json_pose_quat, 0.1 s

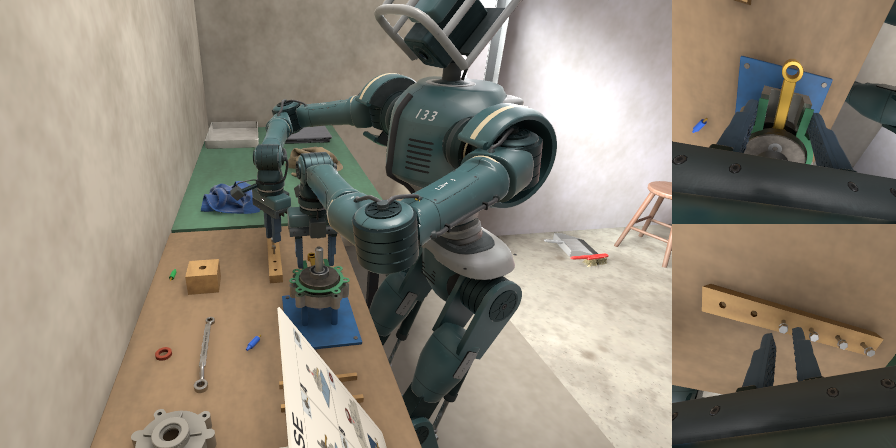R 379 -190 77, -1 0 -100, 30 -95 0, 20. L 339 24 114, 0 1 -100, -98 20 0, 56. Base. Camera 606 782 598, -34 -83 -44, -93 37 2
{"right": {"position": [0.379, -0.190, 0.077], "rotation": [0.000, 0.988, 0.154, -0.003], "gripper": 0.020}, "left": {"position": [0.339, 0.024, 0.114], "rotation": [0.003, -0.633, 0.774, 0.004], "gripper": 0.056}, "base": [0.000, 0.000, 0.000]}

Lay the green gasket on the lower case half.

{"left": {"position": [0.339, 0.023, 0.113], "gripper": 0.055}}
